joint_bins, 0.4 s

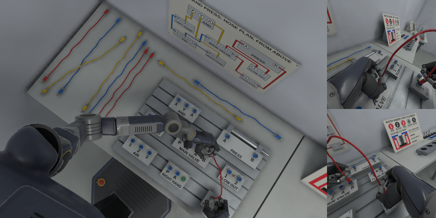R joints -2 -43 24 105 83 -28 -19, 313 -256 77, 45 58 -68, 79 -61 1, 0, tips 19 37 106, 20 51 107, 6 43 74, -10 40 66, -21 39 59. L joints 18 22 -64 69 68 -37 0, 419 -138 78, -35 -65 -68, -88 48 -1, 0, tips 19 -38 106, 19 -51 107, 6 -44 74, -10 -40 66, -21 -39 59. Torso joints 719. Base. Camera 260 -27 1237, 15 14 -98, 69 -72 0

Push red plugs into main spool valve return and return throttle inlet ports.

129 132 126 121 132 130 121 1 129 131 126 129 125 126 128 128 125 128 128 126 129 128 125 124 128 129 121 134 132 120 1 128 125 127 129 130 126 128 128 125 128 128 125 129 127 126 127 128 128 128
